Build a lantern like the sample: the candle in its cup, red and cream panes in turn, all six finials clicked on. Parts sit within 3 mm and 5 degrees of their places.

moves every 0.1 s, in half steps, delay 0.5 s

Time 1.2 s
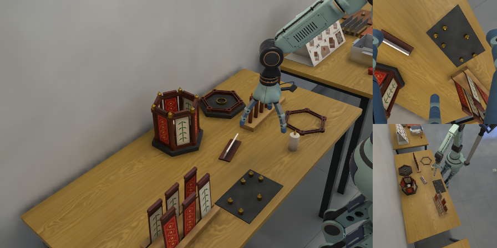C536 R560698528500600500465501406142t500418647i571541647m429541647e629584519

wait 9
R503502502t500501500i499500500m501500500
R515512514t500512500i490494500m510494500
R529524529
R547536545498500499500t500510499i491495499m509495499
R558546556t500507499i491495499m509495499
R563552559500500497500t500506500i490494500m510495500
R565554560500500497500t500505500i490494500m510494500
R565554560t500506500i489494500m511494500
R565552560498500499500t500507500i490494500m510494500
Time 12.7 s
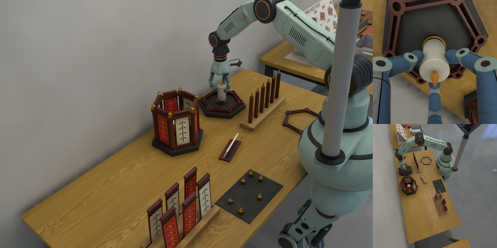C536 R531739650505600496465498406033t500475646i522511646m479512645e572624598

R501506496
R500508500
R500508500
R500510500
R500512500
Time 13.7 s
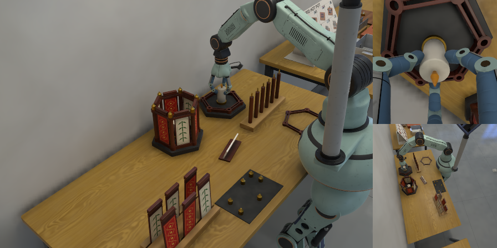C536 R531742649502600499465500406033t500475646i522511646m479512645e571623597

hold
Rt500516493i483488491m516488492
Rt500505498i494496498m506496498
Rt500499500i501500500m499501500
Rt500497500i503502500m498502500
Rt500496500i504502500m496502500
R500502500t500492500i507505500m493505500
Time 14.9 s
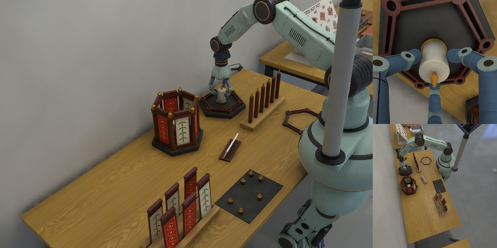C536 R531744649502600499465500406042t500470646i525514646m475514646e571625598

R500480500
R500466500
R500448500
R504436495500502500500
R515434479500512500500
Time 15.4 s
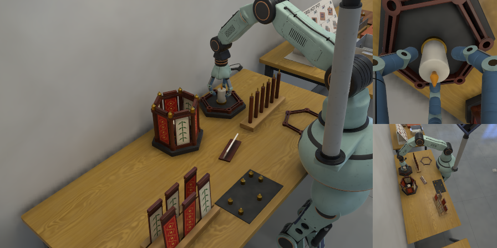C536 R531744649502600499465500406054t500465647i530517647m470518647e571625598

R527438460500522500500
R537450447500528500500
R542460439498534499500
R545468436497536500500
R544472438499536502500
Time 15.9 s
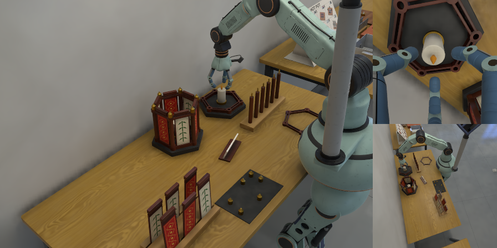C536 R532731649502600500464500407054t500465647i530517647m469517647e573617595

R542476439500534500500
R542478439500534500500
R544482438500534500500
R544484438498534499500
R544488438498534499500
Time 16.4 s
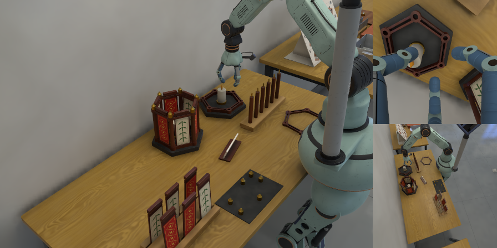C536 R542719633501600499438500422054t500465647i530517647m469517647e581599585

R542492439500534500500
R536500452500528500500
R525506466500520500500
R513506482498510499500
hold
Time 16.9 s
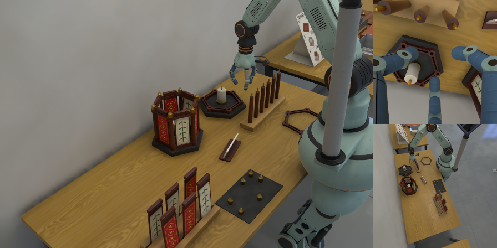C536 R554714617500600500416500445054t500465647i530517647m469517647e589586574

R500500500
R500500500500500500500
R500500500
Rt500507500i494497500m506497500
Rt500503499i497499499m503498499
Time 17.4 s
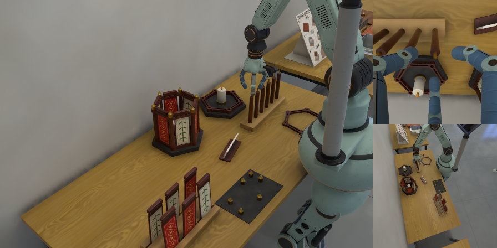C536 R561714607500600500407500463054t500465647i530517647m469517647e594581568

Rt500510497i488493496m512493496
Rt500505500i496497500m505497500
Rt500503501
Rt500502502i499500502m501499502
Rt500503499i496498499m504498499
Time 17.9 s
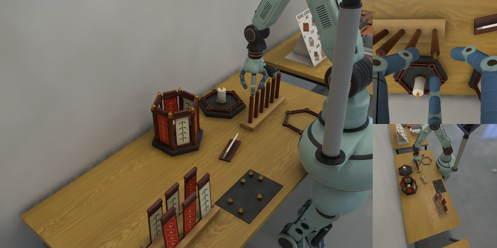C536 R561714607500600500407500463048t500469647i528516647m472516647e594581568

Rt500513495i484491493m516491493
Rt500505498i495497498m505497498
Rt500509497i490494495m511494495
Rt500494503i507504504m492505504
hold
hold
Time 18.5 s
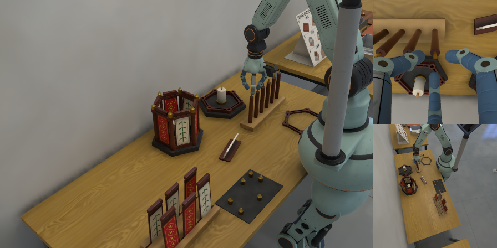C536 R561714607500600500407500463032t500476647i521512646m479512647e594581568

R497518500
R496538502
R496552502
R497554500
R500550500
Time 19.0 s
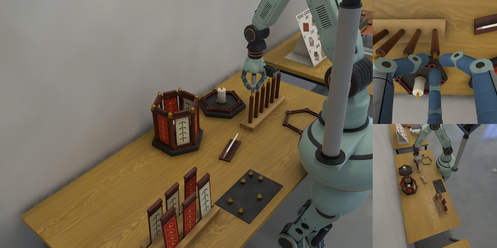C536 R561714607500600500407500463023t500480646i516509645m484510645e594581568

R500538500
R500520500
hold
hold
Rt500506500i496498500m505497500
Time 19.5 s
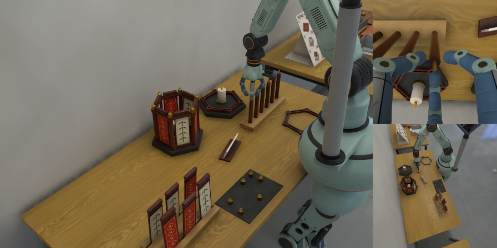C536 R560724607500600500407500462029t500477647i519511647m480512647e588586574

Rt500510500m509495500
Rt500505500i495497500m505497500
Rt500505500i495497500m505497500
Ri495497500
Rt500503499i496498498m505497498
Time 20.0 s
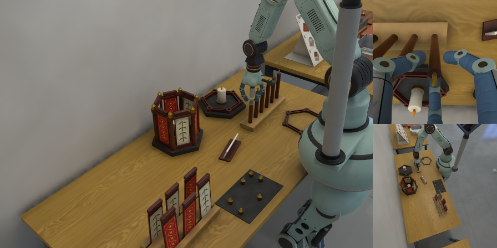C536 R560729607500600500407500462029t500477647i519511647m480512647e586589576

Rt500508495i490494493m512493493
Rt500514492i483490489m518490488
Rt500514492i482490489m519490488
R500496500
R500488500
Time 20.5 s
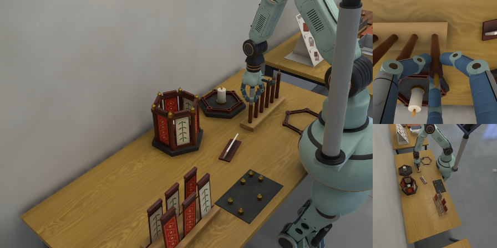C536 R560729607500600500407500462015t500486647i514508648m486508648e586589576

R500472500i482490489
R500454500
R496440502
R488434509
R469444529
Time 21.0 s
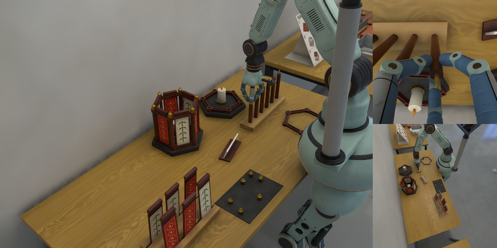C536 R560729607500600500407500462012t500487646i514508646m488507646e586589576

R446460549
R428476564
R420486570
R422494572
R422500572
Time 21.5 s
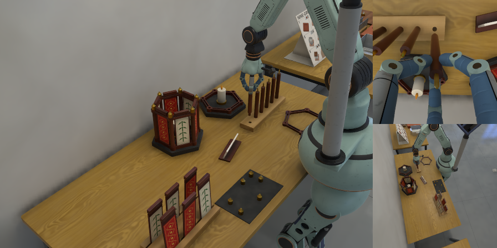C536 R558715609500600500407500463012t500487646i514508646m488507646e592582569

R421506573
R419508572
R420512570
R422516569
R424522568
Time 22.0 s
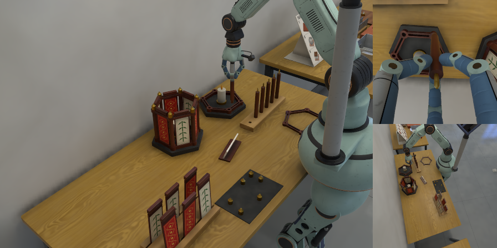C536 R539709626501600500407500463012t500487646i514508646m488507646e585589576

R431528563
R448530546
R467528528
R485514514
R496504505
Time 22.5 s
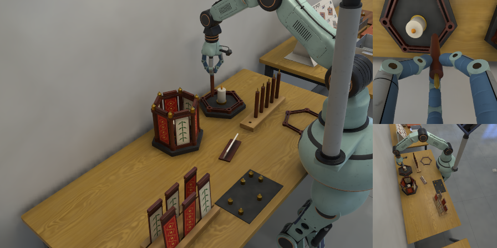C536 R518713646501600500407501463012t500487646i514508646m488507646e572609588

hold
hold
R500502503
R500504503
R502504501
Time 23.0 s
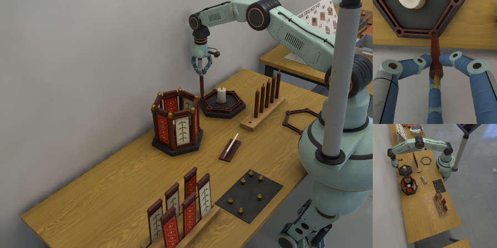C536 R508719654501600500407501463012t500487646i514508646m488507646e565629594

R500504500
R500506500
R500506500
R500506500
R500508500
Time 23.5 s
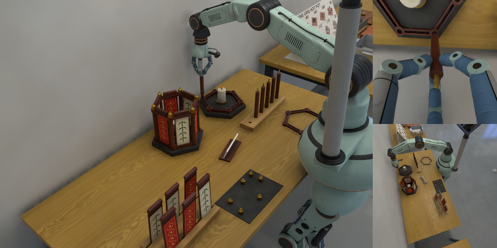C536 R508719655500600500407500463012t500487646i514508646m488507646e565629595

hold
hold
R500498500
R500490500
R500490500
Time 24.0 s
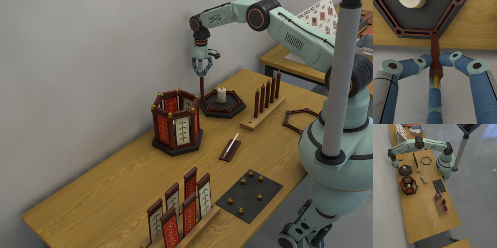C536 R508721655500600500407500463012t500487646i514508646m488507646e565630595

R500492500
hold
hold
hold
hold
R503502500
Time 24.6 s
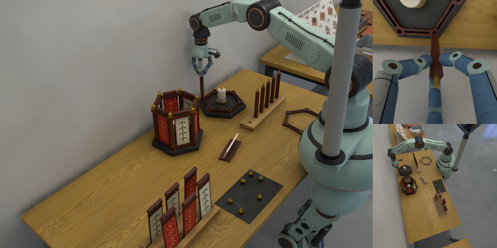C536 R508719655500600500407500463012t500487646i513508646m488507646e565629595

hold
R500504500
R500506500
R500508500
R500508500
R500508500
hold
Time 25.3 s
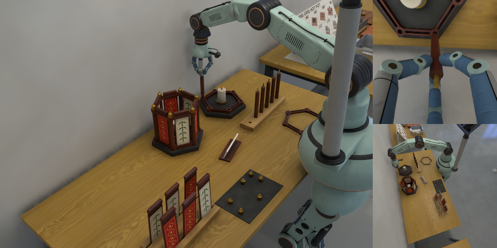C536 R508719655500600500407500463012t500487646i513508646m488507646e565629595

hold
hold
R503508500
R506516499
R504518498
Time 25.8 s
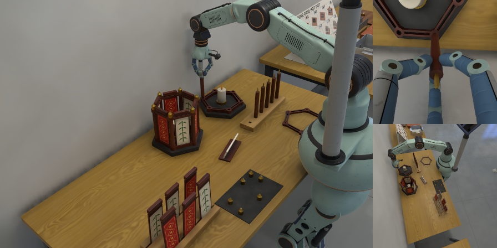C536 R508722655500600500407500463012t500487646i513508646m488507646e565630595

R501514498
R500508500
hold
hold
Rt500509496i486493493m514492492
Rt500503499i495498498m505497498
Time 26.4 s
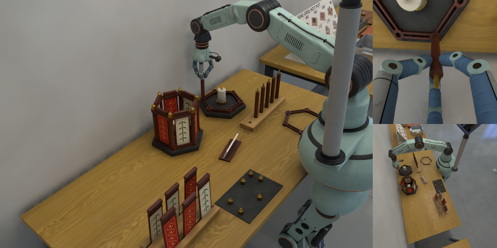C536 R509725655500600500407500463012t500487646i513508646m488507646e565631595

R500502500t500499500i501500500m499501500
Rt500497500i503502500m497502500
Rt500495500i504502500m496502500
Rt500492500i506504500m493504500
Ri504502500m495503500
Ri502501500
hold
R500496500
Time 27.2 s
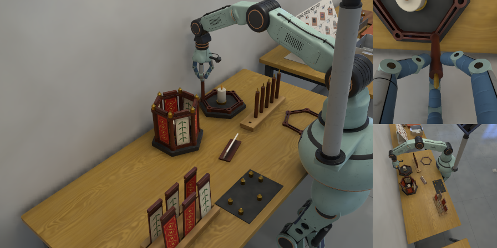C536 R509725655500600500407500463017t500484646i516509646m486508646e565631595

R500490500
R500478500
R500464500
R500444500
R504434501
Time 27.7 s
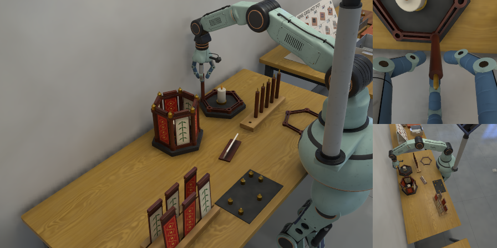C536 R509725655500600500407500463030t500477646i520511646m480511646e565631595

R524438501
R550454500
R577470500
R598480503
R604490505
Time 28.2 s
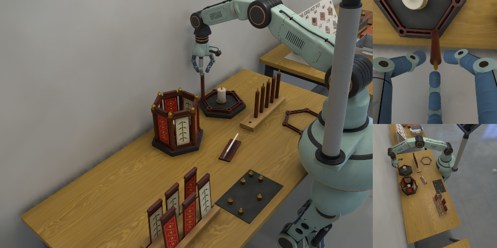C536 R509715655500600500407500463030t500477646i520511646m480511646e566627594

R606496504
R605500503
R606502501
R605506503
R605508503
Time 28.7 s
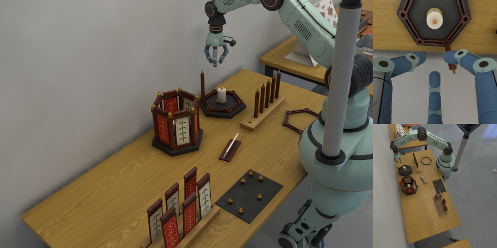C536 R527706655500600501407500463030t500477646i520511646m480511646e576610592

R605510503
R605510503
R605512503
R601514505
R599518504
